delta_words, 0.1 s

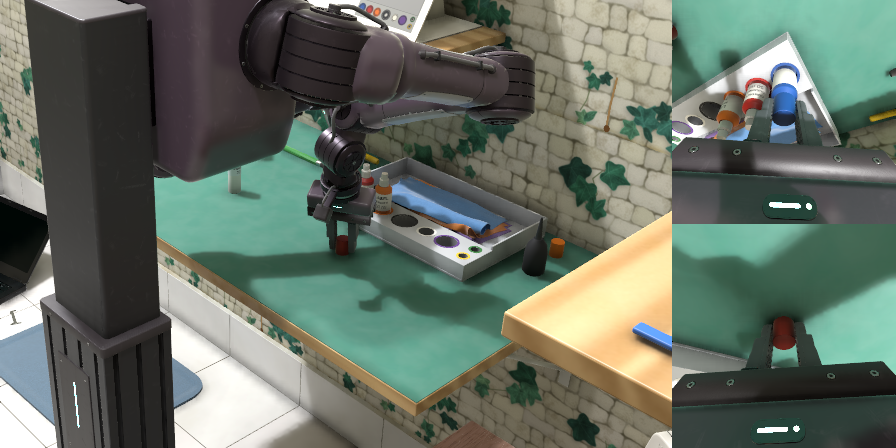R 53 831 1469, 7 97 25, -96 0 27, 24. L 61 744 1639, 26 96 5, -17 0 99, 24. Base. Camera 852, 2 48 88, 100 -5 0

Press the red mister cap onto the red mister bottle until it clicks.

R right 0 close 24 L down 5 tipaway 0 close 24
